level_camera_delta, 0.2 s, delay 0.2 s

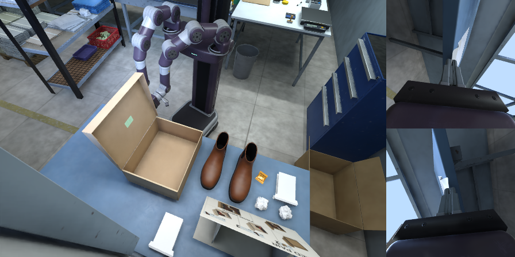R -436 943 865, -56 30 -77, 18 95 24, 2. L -286 941 815, -56 31 -77, -19 -95 -25, 2. Base. Camera 1727, 3 80 59, 100 -4 0

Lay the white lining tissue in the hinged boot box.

R501497503500500500498 L500497502500500500498 B500500500
